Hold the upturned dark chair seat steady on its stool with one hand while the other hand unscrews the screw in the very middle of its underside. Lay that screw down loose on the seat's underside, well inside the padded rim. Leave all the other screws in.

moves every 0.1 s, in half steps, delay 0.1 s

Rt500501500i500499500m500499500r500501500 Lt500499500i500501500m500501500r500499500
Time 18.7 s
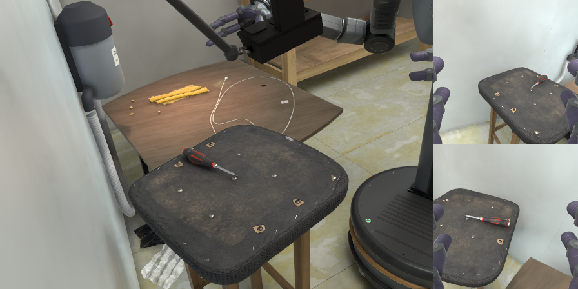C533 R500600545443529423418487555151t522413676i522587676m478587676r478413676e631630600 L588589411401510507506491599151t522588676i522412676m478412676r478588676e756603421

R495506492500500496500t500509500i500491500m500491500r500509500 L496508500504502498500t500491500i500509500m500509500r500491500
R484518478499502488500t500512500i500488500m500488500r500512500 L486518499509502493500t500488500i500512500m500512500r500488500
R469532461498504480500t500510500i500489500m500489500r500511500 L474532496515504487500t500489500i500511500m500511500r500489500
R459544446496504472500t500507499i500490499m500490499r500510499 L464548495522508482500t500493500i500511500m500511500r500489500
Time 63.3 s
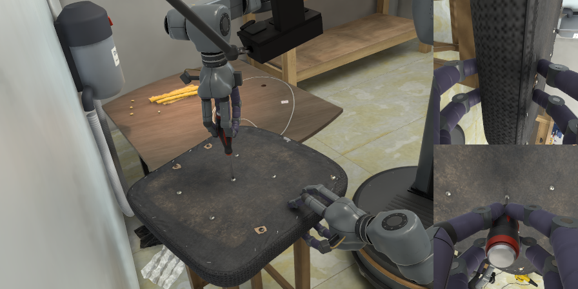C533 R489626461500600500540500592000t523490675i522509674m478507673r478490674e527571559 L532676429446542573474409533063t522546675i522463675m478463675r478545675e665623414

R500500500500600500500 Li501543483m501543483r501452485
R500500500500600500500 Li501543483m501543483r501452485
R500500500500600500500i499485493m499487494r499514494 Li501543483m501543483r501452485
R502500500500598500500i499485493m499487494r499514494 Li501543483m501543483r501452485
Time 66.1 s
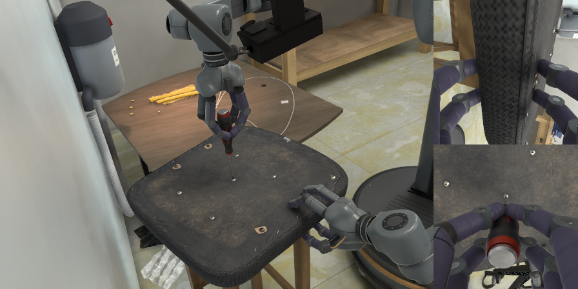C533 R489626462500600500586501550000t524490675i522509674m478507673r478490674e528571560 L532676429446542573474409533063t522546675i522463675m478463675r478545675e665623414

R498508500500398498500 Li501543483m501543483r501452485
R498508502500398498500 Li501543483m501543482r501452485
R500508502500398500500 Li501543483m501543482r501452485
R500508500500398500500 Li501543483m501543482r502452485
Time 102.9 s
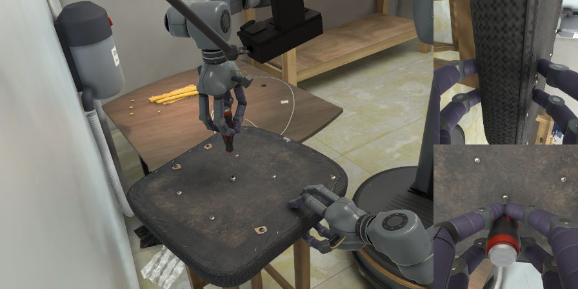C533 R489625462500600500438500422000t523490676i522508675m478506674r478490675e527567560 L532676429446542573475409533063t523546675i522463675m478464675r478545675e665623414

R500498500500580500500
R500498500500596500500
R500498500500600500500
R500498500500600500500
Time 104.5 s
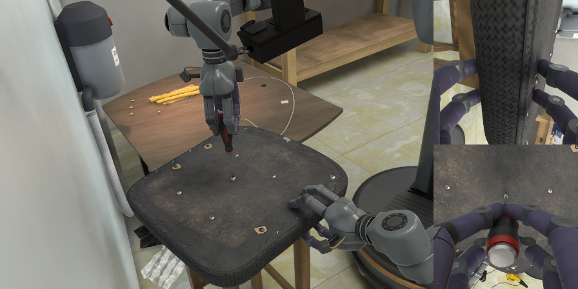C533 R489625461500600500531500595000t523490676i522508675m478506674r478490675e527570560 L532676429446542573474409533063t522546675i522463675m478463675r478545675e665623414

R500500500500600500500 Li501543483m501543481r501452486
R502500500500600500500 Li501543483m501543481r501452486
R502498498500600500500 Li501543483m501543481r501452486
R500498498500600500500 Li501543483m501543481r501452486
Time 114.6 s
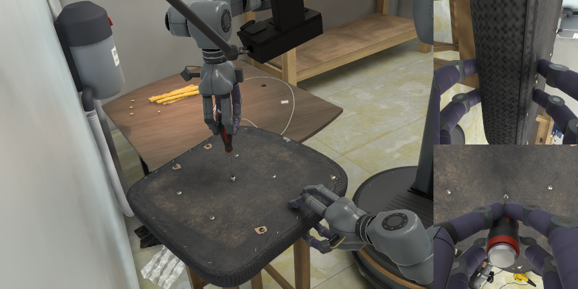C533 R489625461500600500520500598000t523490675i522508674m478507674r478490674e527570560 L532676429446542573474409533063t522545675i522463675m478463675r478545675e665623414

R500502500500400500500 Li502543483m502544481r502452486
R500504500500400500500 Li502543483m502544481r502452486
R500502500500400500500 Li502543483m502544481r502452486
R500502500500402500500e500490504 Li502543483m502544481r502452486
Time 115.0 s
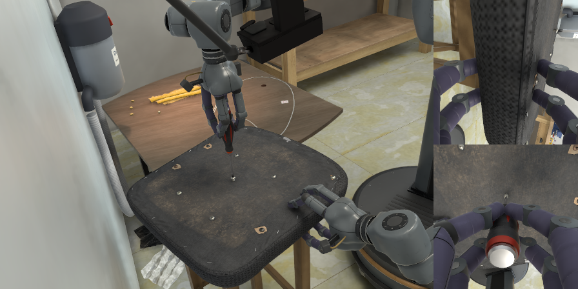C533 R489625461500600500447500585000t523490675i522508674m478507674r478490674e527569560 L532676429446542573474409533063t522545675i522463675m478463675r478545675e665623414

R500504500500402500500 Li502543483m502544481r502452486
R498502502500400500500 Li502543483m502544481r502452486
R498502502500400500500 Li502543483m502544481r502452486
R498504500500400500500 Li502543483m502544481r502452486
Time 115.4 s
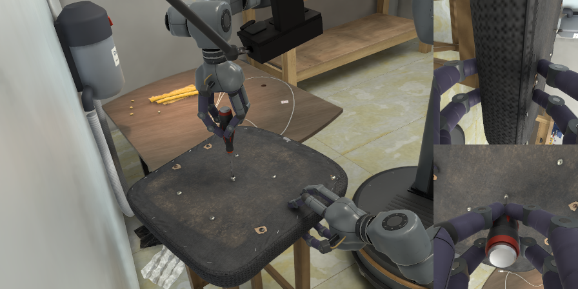C533 R489625462500600500401500516000t523490675i522508674m478507674r478490674e527568560 L532676429446542573474409533063t522546675i522463675m478463675r478545675e665623414

R500502500500400500500 Li502543483m502544481r502452486
R500502500500400500500 Li502543483m502544481r502452486
R498502500500400500500 Li502543483m502544481r502452486
R498502500500404500500 Li502543483m502544481r502452486
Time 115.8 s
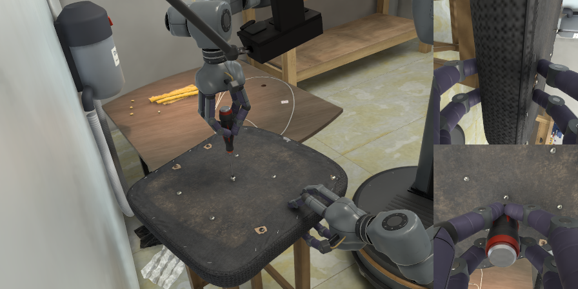C533 R489625461500600500413500452000t523490675i522508674m478507674r478490674e527568560 L532676429446542573474409533063t522545675i522463675m478463675r478545675e665623414

R500504500500434500500 Li502543483m502544481r502452486
R500504500500474500500 Li502543483m502544481r502452486
Li502543483m502544481r502452486
Li502543483m502544481r502452486
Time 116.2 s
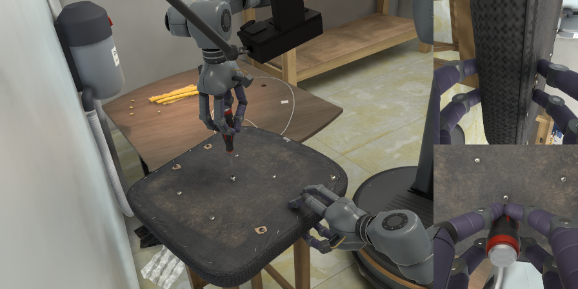C533 R489625461500600500438500422000t523490675i522508674m478507674r478490674e527567560 L532676429446542573474409533063t522545675i522463675m478463675r478545675e665623414

Li502543483m502544481r502452486
R498500500 Li502543483m502544481r502452486
R500498500500504500500 Li502543483m502544481r502452486
R500498500500534500500 Li502543483m502544481r502452486
R500498500500574500500 Li502543483m502544481r502452486
R500498500500596500500 Li502543483m502544481r502452486
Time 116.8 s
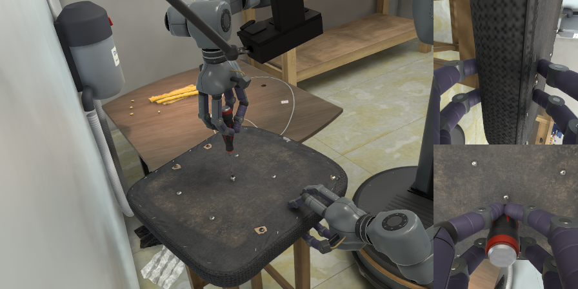C533 R489624462500600500424500435000t523490676i522508674m478507674r478490674e527567560 L532676429446542573474409533063t522546675i522463675m478464675r478545675e665623414

R500498500500600500500 Li502543483m502544481r502452486
R500498500500600500500 Li502543483m502544481r502452486
R500498500500600500500 Li502543483m502544481r502452486
R500500500500600500500e500496502 Li502543483m502544481r502452486
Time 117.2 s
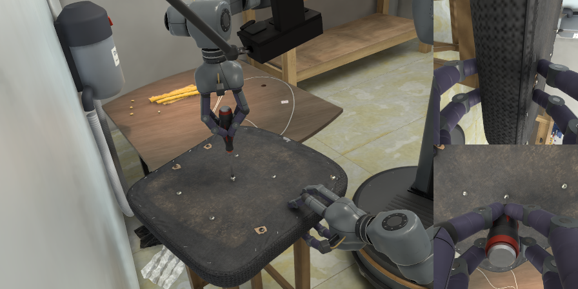C533 R489624462500600500400500505000t523490676i522508674m478507674r478490674e527568560 L532676429446542573474409533063t522546675i522463675m478464675r478545675e665623414

R500500500500600500500 Li502543483m502544481r502452486
R500498500500598500500 Li502543483m502544481r502452486
R500498500500598500500 Li502543483m502544481r502452486
R500500500500600500500 Li502543483m502544481r502452486
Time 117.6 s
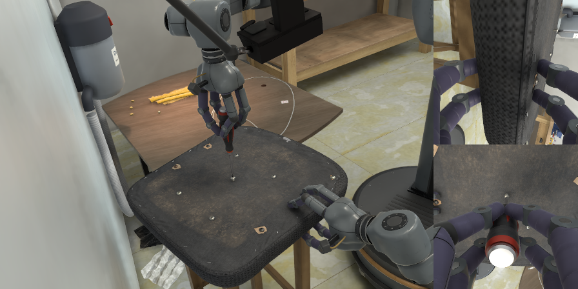C533 R489624461500600500430500572000t523490676i522508674m478507674r478490674e527568560 L532676429446542573474409533063t522546675i522463675m478464675r478545675e665623414

R500500500500600500500 Li502543483m502544481r502452486
R500500500502600500500 Li502543483m502544481r502452486
R500498500502600500500 Li502543483m502544481r502452486
R502498500500598500500 Li502543483m502544481r502452486
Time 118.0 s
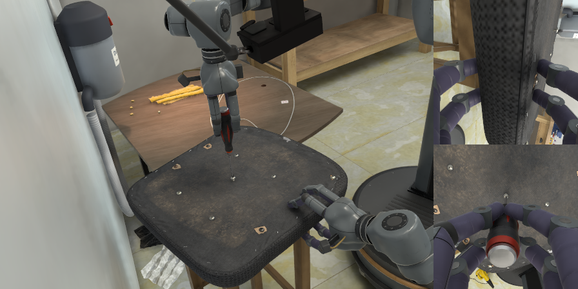C533 R489624462500600500500500600000t523490676i522508674m478507674r478490674e527569560 L532676429446542573474409533063t522546675i522463675m478464675r478545675e665623414

R502500500500598500500 Li502543483m502544481r502452486
R500500500500600500500 Li502543483m502544481r502452486
R500500500500600500500 Li502543483m502544481r502452486
R500500500500600500500 Li502543483m502544481r502452486
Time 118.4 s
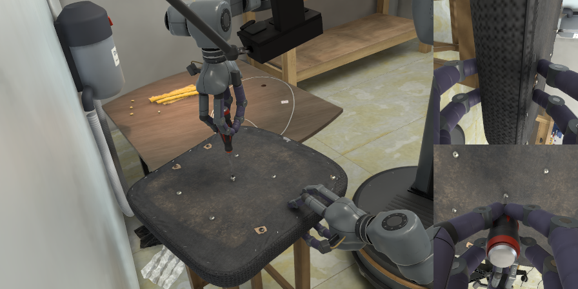C533 R489624462500600500568500573000t523490676i522508674m478507674r478490674e527570560 L532676429446542573474409533063t522546675i522463675m478464675r478545675e665623414

R500498500500600500500 Li502543483m502544481r502452486
R500498498500600498500 Li502543483m502544481r502452486
R500498498500598498500e500498498 Li502543483m502544481r502452486
R500500500500598500500 Li502543483m502544481r502452486
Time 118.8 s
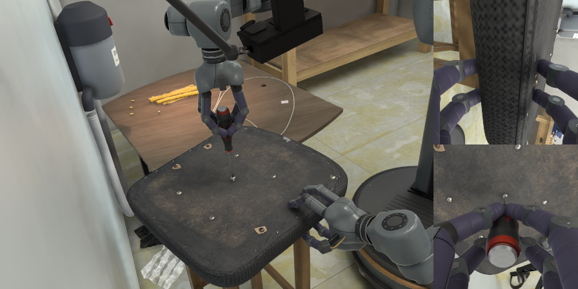C533 R489624461500600500600500506000t523490676i522508674m478507674r478490674e527571559 L532676429446542573474409533063t522546675i522463675m478464675r478545675e665623414

R500500500500600500500 Li502543483m502544481r502452486
R502500500500600500500 Li502543483m502544481r502452486
R500500500500600500500 Li502543483m502544481r502452486
R500498500500600500500 Li502543483m502544481r502452486
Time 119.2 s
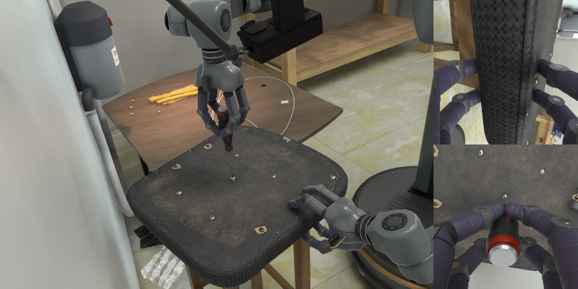C533 R489624461500600500577500436000t523490676i522508674m478507674r478490674e528571559 L532676429446542573474409533063t522546675i522463675m478464675r478545675e665623414

R500498500500600500500 Li502543483m502544481r502452486
R500500500500598500500 Li502543483m502544481r502452486
R500500500500598500500 Li502543483m502544481r502452486
R500502500500586500500 Li502543483m502544481r502452486
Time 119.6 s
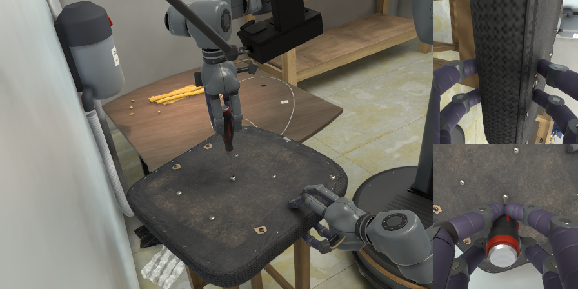C533 R489624461500600500512500401000t523490676i522508674m478507674r478490674e528572559 L532676429446542573474409533063t522546675i522463675m478464675r478545675e665623414

R500502500500516500500 Li502543483m502544481r502452486
R500504502500440500500 Li502543483m502544481r502452486
R500504502500406500500 Li502543483m502544481r502452486
R500504502500400500500 Li502543483m502544480r502452486
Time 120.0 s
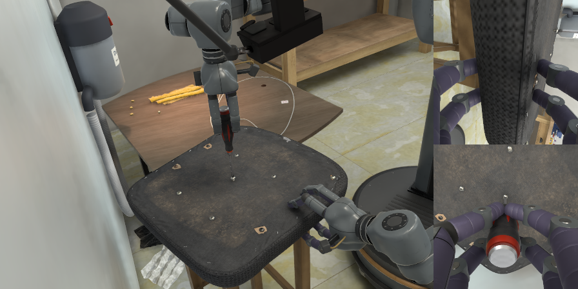C533 R489625462500600500516500401000t523490675i522508674m478507674r478490674e528573559 L532676429446542573474409533063t522545675i522463675m478464675r478545675e665623414

R500504500500400500500 Li502543483m502544480r502452486
R500504500500398498500 Li502543483m502544481r502452486
R500504500500398498500e498490500 Li502543483m502544481r502452486
R500504500500400500500 Li502543483m502544481r502452486
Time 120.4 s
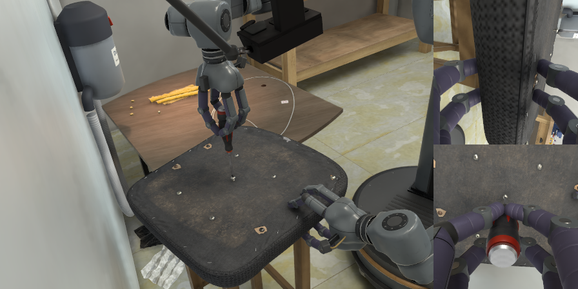C533 R489624462500600500580500440000t523490675i522508674m478507674r478490674e528572559 L532676429446542573474409533063t522545675i522463675m478464675r478545675e665623414

R498504500500400500500 Li502543483m502544480r502452486
R500504500500398500500 Li502543483m502544480r502452486
R500504500500398500500 Li502543483m502544480r502452486
R500504500500400500500t498511495i501485493m501486494r501516493 Li502543483m502544481r502452486
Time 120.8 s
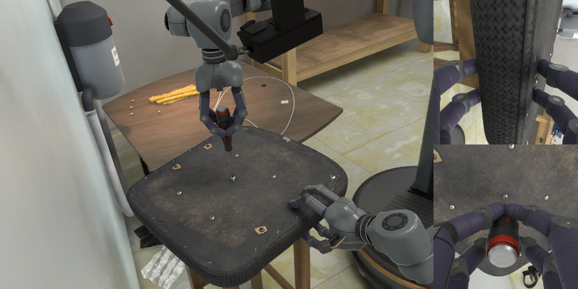C533 R489624462500600500599500512000t523490675i522508674m478507674r478490674e527570560 L532676429446542573474409533063t522546675i522463675m478464675r478545675e665623414

R500504500500400500500 Li502543483m502544481r502452486
R500504500500400500500 Li502543483m502544480r502452486
R500504500500400500500 Li502543483m502544480r502452486
R500504500500398498500 Li502543483m502544480r502452486
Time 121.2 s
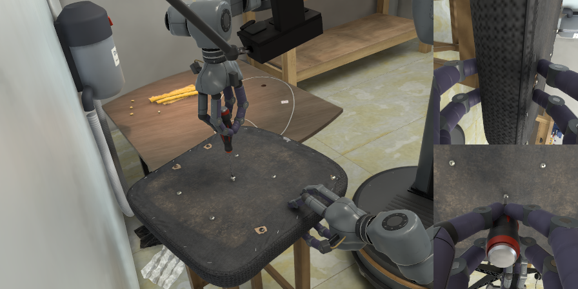C533 R489624462500600500565500576000t523490675i522508674m478507674r478490674e527570560 L532676429446542573474409533063t522546675i522463675m478464675r478545675e665623414

R500504500500398498500 Li502543483m502544481r502452486
R500504500500400500500 Li502543483m502544480r502452486
R500504500500400500500 Li502543483m502544480r502452486
R500504500500400500500 Li502543483m502544480r502452486
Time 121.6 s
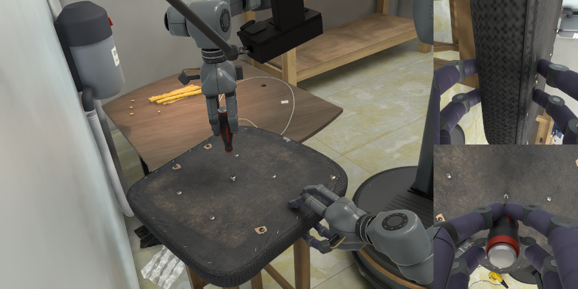C533 R489624461500600500494500600000t523490675i522508674m478506674r478490674e527569560 L532676429446542573474409533063t522545675i522463675m478464675r478545675e665623414

R500504500500400500500 Li502543483m502544480r502452486
R500504500500398500500 Li502543483m502544480r502452486
R500504500500398500500 Li502543483m502544480r502452486
R500504502500400500500 Li502543483m502544480r502452486
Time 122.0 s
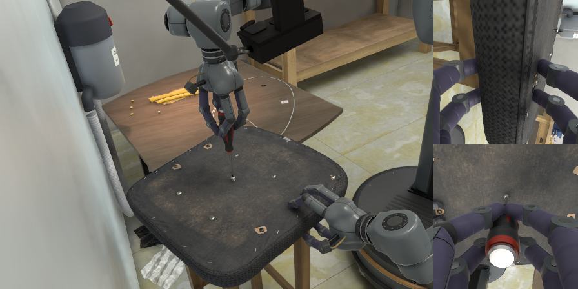C533 R489624461500600500427500568000t523490675i522508674m478506674r478490674e527569560 L532676429446542573474409533063t522546675i522463675m478464675r478545675e665623414

R500504502500400500500e500492504 Li502543483m502544480r502452486
R500504500500400500500 Li502543483m502544480r502452486
R500504500500400500500 Li502543483m502544480r502452486
R498504500500400500500 Li502543483m502544480r502452486
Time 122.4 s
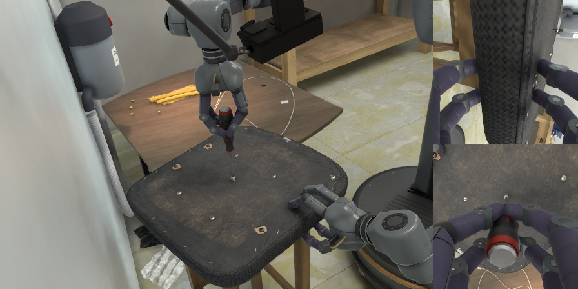C533 R489624462500600500400500499000t523490675i522508674m478506674r478490674e527568560 L532676429446542573474409533063t522546675i522463675m478464675r478545675e665623414

R498504500500400500500 Li502543483m502544480r502452486
R500504500500400500500 Li502543483m502544480r502452486
R500504500500412500500 Li502543483m502544480r502452486
R498504500500450500500 Li502543483m502544480r503452486
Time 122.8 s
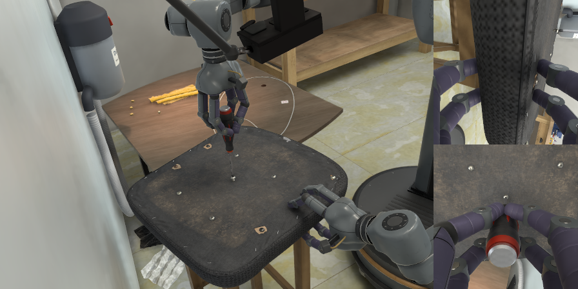C533 R489624461500600500427500432000t523490675i522508674m478506674r478490674e527567560 L532676429446542573474409533063t522545675i522463675m478464675r478545675e665623414

R498504500500484500500 Li502543483m502544480r503452486
Li502543483m502544480r503452486
Li502543483m502544480r503452486
R500502500 Li502543483m502544480r503452486
R500500500 Lt499469492i502543483m502544480r503452486
R500498500500512500500 Li502543483m502544480r503452486
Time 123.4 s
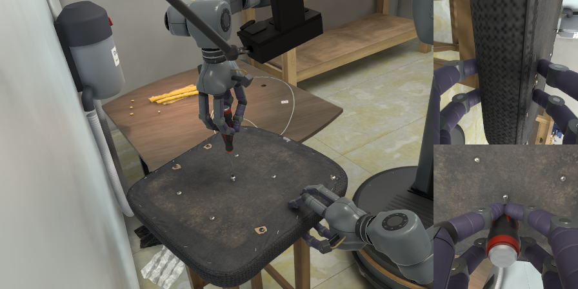C533 R489624461500600500437500422000t523490675i522508674m478506674r478490674e527567560 L532676429446542573474409533063t522546675i522463675m478464675r478545675e665623414

R500498500500550500500 Li502543483m502544480r503452486
R500498500500584500500 Li502543483m502544480r503452486
R500498500500598500500 Li502543483m502544480r503452486
R500498500500600500500 Li502543483m502544480r502452486
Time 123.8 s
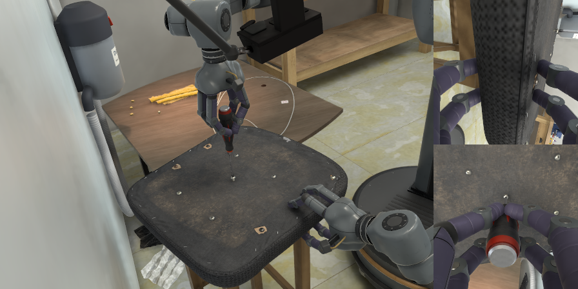C533 R489624462500600500410500456000t523490675i522508674m478507674r478490675e527568560 L532676429446542573474409533063t522546675i522463675m478464675r478545675e665623414

R500498500500600500500 Li502543483m502544480r502452486
R500498500500600500500e500494502 Li502543483m502544480r502452486
R500500500500600500500 Li502543483m502544480r502452486
R500498500500598500500 Li502543483m502544480r502452486
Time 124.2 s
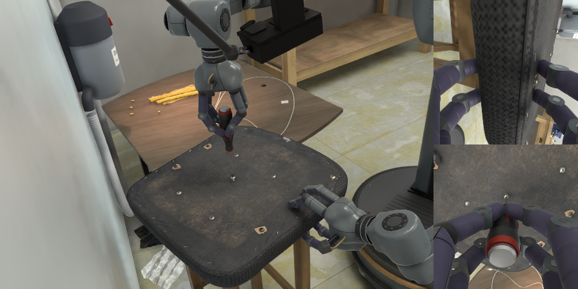C533 R489624462500600500405500531000t523490675i522508674m478507674r478490675e527568560 L532676429446542573474409533063t522546675i522463675m478464675r478545675e665623414

R500500500500598500500 Li502543483m502544480r502452486
R500498500500600502500 Li502543483m502544480r502452486
R500500500500600502500 Li502543483m502544480r502452486
R500500500500600500500 Li502543483m502544480r502452486
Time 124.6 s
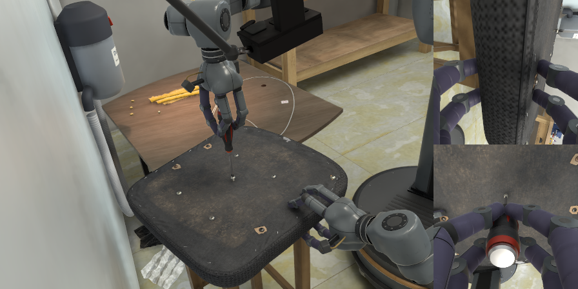C533 R489624461500600500452500588000t523490675i522508674m478507674r478490675e527568560 L532676429446542573474409533063t522546675i522463675m478463675r478545675e665623414

R500500500500600500500 Li502543483m502544480r502452486
R500498500500598500500 Li502543483m502544480r502452486
R502498500500598500500 Li502543483m502544480r502452486
R502498500500600500500 Li502543483m502544480r502452486
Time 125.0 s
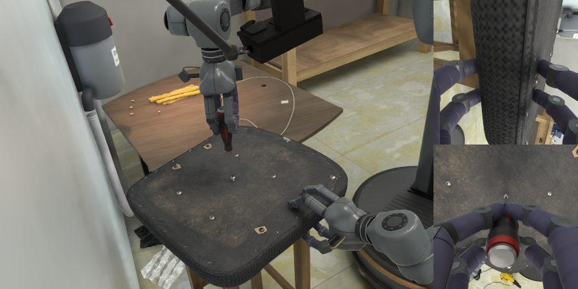C533 R489624461500600500525500597000t523490675i522508674m478507674r478490675e527569560 L532676429446542573474409533063t522546675i522463675m478464675r478545675e665623414

R500500500500600500500 Li502543483m502544480r502452486
R500500500500600500500 Li502543483m502544480r502452486
R500500500500598500500t499510495m501486492 Li502543483m502544480r502452486
R500498500500598500500 Li502543483m502544480r502452486
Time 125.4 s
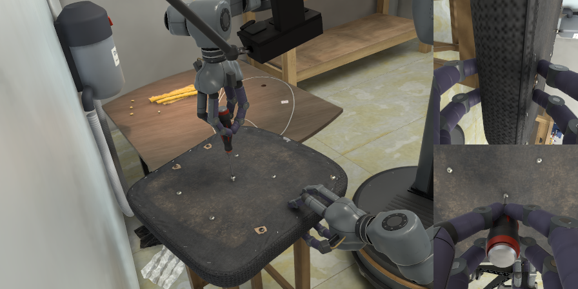C533 R489624462500600500585500553000t523490675i522508674m478507674r478490675e527570560 L532676429446542573474409533063t522546675i522463675m478463675r478545675e665623414

R500498500500600500500 Li502543483m502544480r502452486
R500498498500600500500 Li502543483m502544480r502452486
R500500498500600500500e500498500 Li502543483m502544480r502452486
R500500500500600500500 Li502543483m502544480r502452486
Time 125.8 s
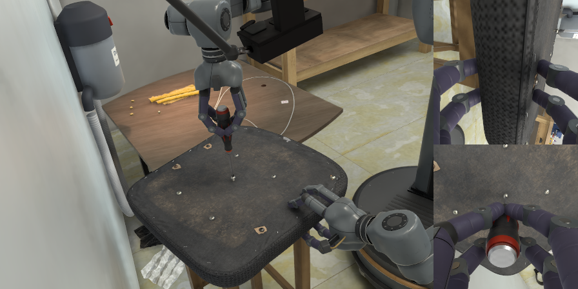C533 R489624461500600500598500480000t523490675i522508674m478507674r478490675e527571559 L532676429446542573474409533063t522546675i522463675m478464675r478545675e665623414

R500498502500598500500 Li502543483m502544480r502452486
R500498500500598498500 Li502543483m502544480r502452486
R500500500500600500500 Li502543483m502544480r502452486
R500500500500600500500 Li502543483m502544480r502452486
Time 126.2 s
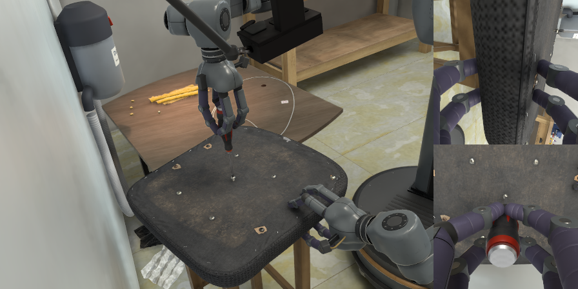C533 R489624461500600500558500418000t523490675i522508674m478507674r478490674e527571559 L532676429446542573474409533063t522546675i522463675m478464675r478545675e665623414

R502500500500600500500 Lt500469492i502543483m502544480r502452486
R500502500500600500500 Li502543483m502544480r502452486
R500502500500560500500 Li502543483m502544480r502452486
R500502500500482500500 Li502543483m502544480r502452486
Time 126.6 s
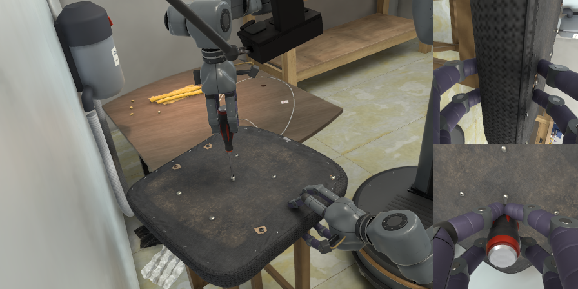C533 R489624461500600500489500401000t523490675i522508674m478507674r478490674e528573559 L532676429446542573474409533063t522546675i522463675m478464675r478545675e665623414

R500502500500422500500 Li502543483m502544480r502452486
R500502500500402500500 Li502543483m502544480r502452486
R500502500500400500500 Li502543483m502544480r502452486
R500502500500400500500 Li502543483m502544480r502452486
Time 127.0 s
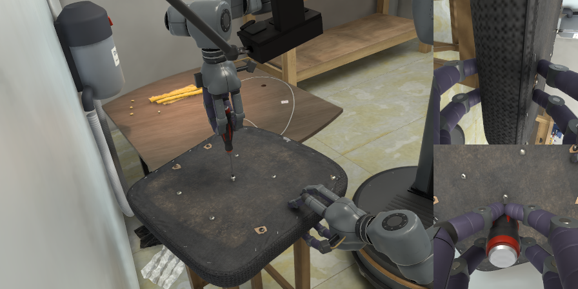C533 R489624461500600500543500410000t523490675i522508674m478507673r478490674e528572559 L532676429446542573474409533063t522546675i522463675m478464675r478545675e665623414

R500502502500400500500 Li502543483m502544480r502452486
R500502500500400498500 Li502543483m502544480r502452486
R500502500500400498500 Li502543483m502544480r502452486
R500502500500400500500 Li502543483m502544480r502452486
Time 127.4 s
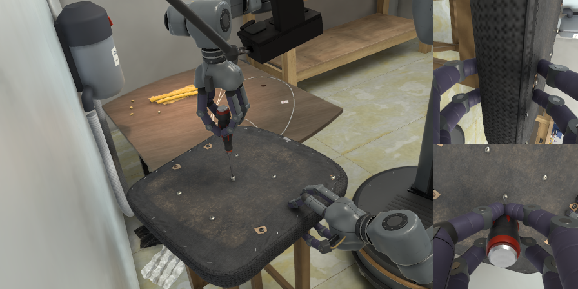C533 R489624461500600500593500464000t523490675i522508674m478507673r478490674e527572559 L532676429446542573474409533063t522546675i522463675m478464675r478545675e665623414

R500502500500400500500e500490504 Li502543483m502544480r502452486
R500502500500400500500 Li502543483m502544480r502452486
R498502500498400500500 Li502543483m502544480r502452486
R500502500498400500500 Li502543483m502544480r502452486
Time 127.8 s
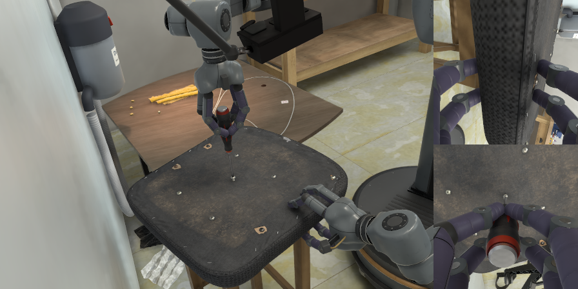C533 R489624462500600500592500538000t523490675i522508674m478507673r478490674e527570559 L532676429446542573474409533063t522546675i522463675m478464675r478545675e665623414

R500502500500402500500 Li502543483m502544480r502452486
R500502500500402500500 Li502543483m502544480r502452486
R500502500500400500500 Li502543483m501544480r502452486
R500502500500400500500 Li502543483m501544480r502452486
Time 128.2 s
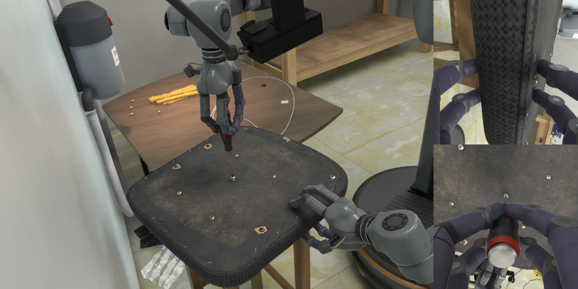C533 R489624461500600500541500591000t523490675i522508674m478507673r478490674e527569560 L532676429446542573474409533063t522546675i522463675m478464675r478545675e665623414

R500502500500400500500i501485493m501486494 Li502543483m501544480r502452486
R498502500500400500500 Li501543483m501544480r502452486
R498502500500400500500 Li501543483m501544480r502452486
R500502500500400500500 Li501543483m501544480r502452486
